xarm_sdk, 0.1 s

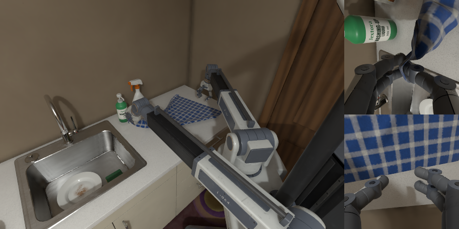R 174 -798 998, 10 -19 -98, 80 -57 20, 37, tips 0 -28 146, 12 27 147, -12 27 146. L 631 -457 1040, 46 -50 -73, -53 51 -68, 0, tips 0 7 144, 12 -2 146, -12 -2 146. Camera 323 340 1675, 6 -80 -60, -100 -7 -1
right.set_servo_cartesian([173.8, -798.1, 998.0, 168.7, 5.3, 53.4])
right.set_gripper_position(252)
right.move_thumb(0.0, -27.9, 145.6)
right.move_index(11.5, 26.7, 146.7)
right.move_middle(-11.5, 26.6, 146.5)
left.set_servo_cartesian([631.3, -456.8, 1040.4, -137.1, -1.9, -135.4])
left.set_gripper_position(0)
left.move_thumb(0.0, 7.2, 144.1)
left.move_index(11.5, -1.6, 146.2)
left.move_middle(-11.5, -2.2, 145.9)

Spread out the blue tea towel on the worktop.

right.set_servo_cartesian([126.6, -773.9, 992.1, 173.9, 3.3, 55.5])
right.move_thumb(0.0, -27.3, 145.6)
right.move_index(11.5, 26.3, 146.8)
right.move_middle(-11.5, 26.4, 146.4)
left.set_servo_cartesian([631.6, -456.7, 1040.3, -137.1, -1.8, -135.4])
left.move_thumb(0.0, -22.3, 124.5)
left.move_index(11.5, 23.0, 130.5)
left.move_middle(-11.5, 22.4, 131.0)
